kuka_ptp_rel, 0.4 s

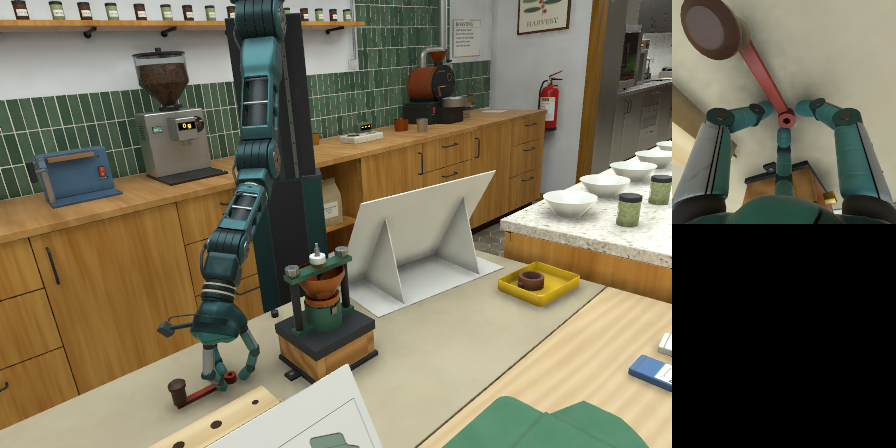R joints 14 21 50 -11 -32 -164, 526 -122 815, 0 0 -100, -92 39 0, 33, tips 0 -23 152, 22 13 152, -22 13 152. Torso joints 834. Base. Camera 1247 50 1334, -95 7 -32, 10 99 -8

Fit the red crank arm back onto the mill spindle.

PTP_REL {A1 -0.01, A2 -0.03, A3 0.06, A4 0.00, A5 -0.02, A6 0.00}
GRIP(19.5)
SET_thumb({thumb_x 0.0, thumb_y 5.8, thumb_z 0.1})
SET_index({index_x -3.1, index_y -1.8, index_z 0.0})
SET_middle({middle_x 4.1, middle_y -2.4, middle_z 0.0})
